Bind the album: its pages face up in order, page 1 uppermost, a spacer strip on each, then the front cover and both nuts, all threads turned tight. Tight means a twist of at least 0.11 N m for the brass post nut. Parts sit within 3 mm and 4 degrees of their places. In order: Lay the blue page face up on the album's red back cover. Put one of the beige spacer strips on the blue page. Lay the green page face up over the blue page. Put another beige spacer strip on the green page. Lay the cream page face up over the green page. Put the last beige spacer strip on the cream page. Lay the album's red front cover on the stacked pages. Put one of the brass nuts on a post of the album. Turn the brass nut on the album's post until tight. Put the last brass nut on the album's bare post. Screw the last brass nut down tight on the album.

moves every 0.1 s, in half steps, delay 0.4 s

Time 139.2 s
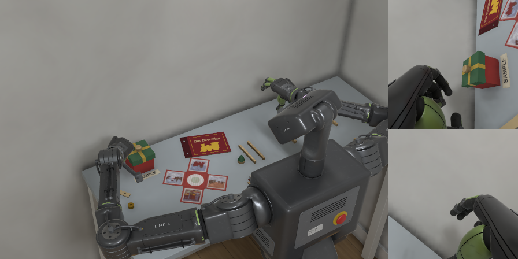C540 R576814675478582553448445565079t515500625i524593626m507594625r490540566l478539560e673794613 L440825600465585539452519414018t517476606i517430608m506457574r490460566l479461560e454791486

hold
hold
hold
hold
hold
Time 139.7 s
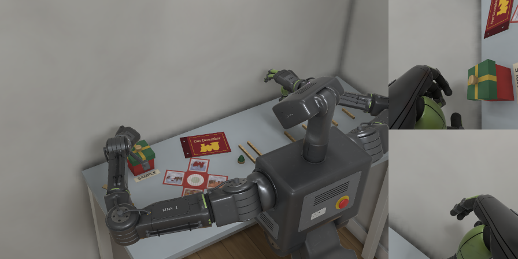C540 R578813683478582553448444565079t515500625i524593626m507594625r490540566l478539560e676794622 L443824607465585539452519414018t517476606i517430608m506457574r490460566l479461560e456791494

hold
hold
hold
hold
L493510496495500494500
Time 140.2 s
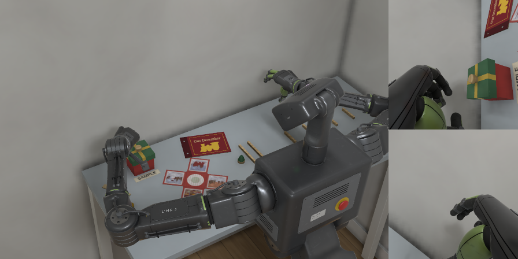C540 R578813683478582553448444565079t515500625i524593626m507594625r490540566l478539560e676794621 L443825608465585539452519414018t517476606i517430608m506457574r490460566l479461560e456791495

L483522493489500488500
L468538487482500482500
L459548482475500478500
L456550481472500475500
L456544481472500473500
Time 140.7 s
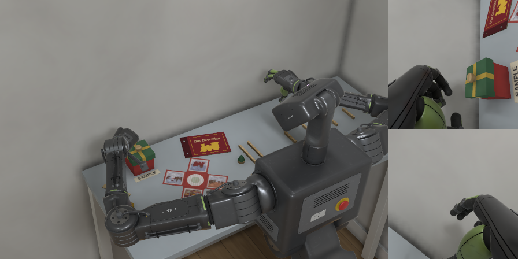C540 R578813683478582553448444565079t515500625i524593626m507594625r490540566l478539560e676794621 L441827606469588536453518414018t517476606i517430608m506457574r490460566l479461560e456791496

L456542481472500473500
L459542482474500476500
L471544485480500482500
L482542491488500490500
L492526493495500496500
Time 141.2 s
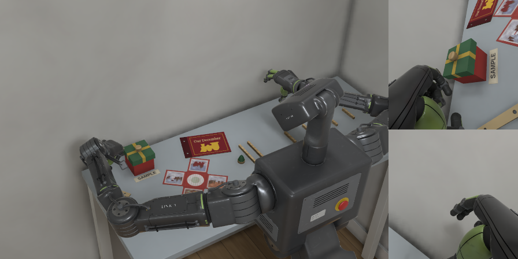C540 R578813683478582553448444565079t515500625i524593626m507594625r490540566l478539560e676794621 L431839601489598515456509411018t517476606i517430608m506457574r490460566l479461560e456794506

L497508495
hold
hold
L507514496
L512532493
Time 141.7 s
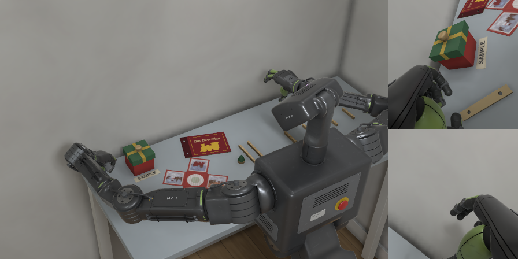C540 R578813683478582553448444565079t515500625i524593626m507594625r490540566l478539560e676794621 L426849598501600503456503410018t517476606i517430608m506457574r490460566l479461560e458797520

L512544493
L510542495
L505526497
hold
L502498499
